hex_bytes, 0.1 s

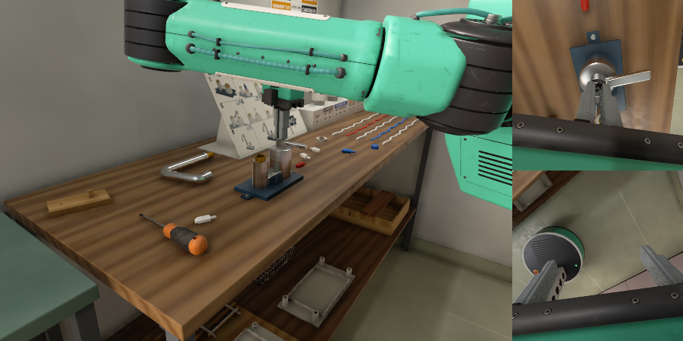R 745 25 1118, 0 100 0, 87 0 49, 110. L 65 224 832, 1 100 1, 55 1 -84, 8. Base. Camera 351, 0 36 93, 100 -1 0

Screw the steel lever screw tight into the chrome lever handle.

8008008008008008000008008008007F8805AD3FFF800800800
